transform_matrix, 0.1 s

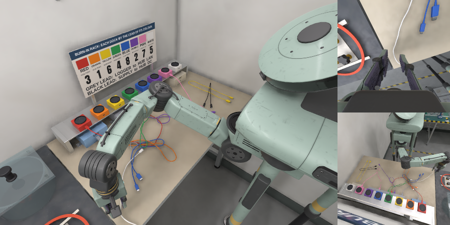R 424 446 928, 0 0 -100, -37 -93 0, 30. Base. Camera 123 525 1582, 49 -56 -67, -76 -66 -1
matrix: 0.929 -0.369 0.002 0.424 -0.369 -0.929 -0.001 0.446 0.003 0.000 -1.000 0.928; gripper: 0.030
base: 0.000 0.000 0.000

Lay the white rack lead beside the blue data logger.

matrix: 0.955 -0.295 0.002 0.384 -0.295 -0.955 -0.001 0.447 0.003 0.000 -1.000 0.934
